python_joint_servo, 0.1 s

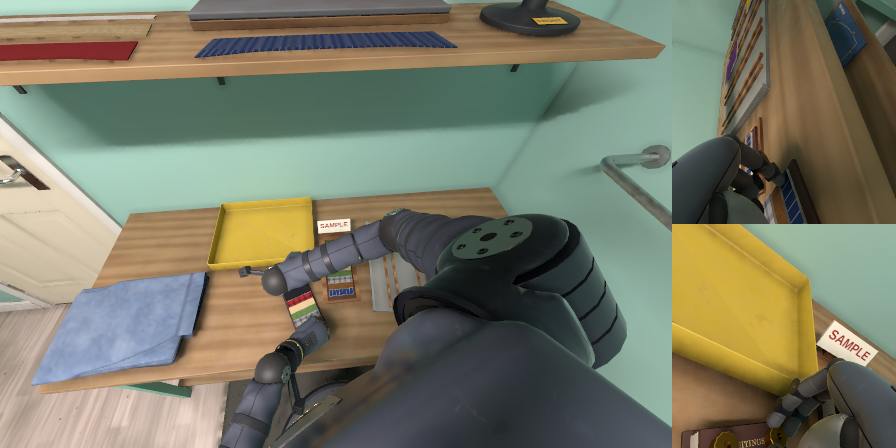R joints 38 30 -82 86 10 -91 120, 473 -215 46, -1 -7 -100, 61 -79 5, 11, tips 13 34 123, 24 59 125, 6 61 125, -10 42 56, -22 42 51. L joints 2 6 -58 84 26 -34 -71, 309 -141 18, 48 -17 -86, 27 96 -4, 43, tips 11 -8 126, 14 -87 128, 7 -45 63, -10 -43 56, -22 -42 51. Torso joints 871. Base. Head -42 52. Camera 105 -50 796, 46 -41 -79, -67 -74 0
right.servo_j([0.658, 0.520, -1.438, 1.501, 0.178, -1.582, 2.092])
right.gripper.move(0.011)
right.move_thumb(0.013, 0.034, 0.123)
right.move_index(0.024, 0.059, 0.125)
right.move_middle(0.006, 0.061, 0.125)
right.move_ring(-0.010, 0.042, 0.056)
right.move_little(-0.022, 0.042, 0.051)
left.servo_j([0.039, 0.106, -1.017, 1.464, 0.460, -0.601, -1.235])
left.gripper.move(0.043)
left.move_thumb(0.011, -0.008, 0.126)
left.move_index(0.014, -0.087, 0.128)
left.move_middle(0.007, -0.045, 0.063)
left.move_ring(-0.010, -0.043, 0.056)
left.move_little(-0.022, -0.042, 0.051)
torso.move(0.871)
base.move(0.000, 0.000, 0.000)
head.move(-0.735, 0.906)

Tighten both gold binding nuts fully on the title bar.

right.servo_j([0.655, 0.512, -1.432, 1.492, 0.183, -1.592, 2.105])
right.gripper.move(0.000)
right.move_thumb(0.020, 0.054, 0.116)
right.move_index(0.022, 0.049, 0.121)
right.move_middle(0.006, 0.047, 0.118)
right.move_little(-0.021, 0.041, 0.052)
left.servo_j([0.043, 0.102, -1.019, 1.445, 0.464, -0.598, -1.239])
left.gripper.move(0.028)
left.move_thumb(0.015, -0.024, 0.126)
left.move_index(0.016, -0.070, 0.128)
left.move_middle(0.006, -0.045, 0.063)
left.move_ring(-0.011, -0.043, 0.056)
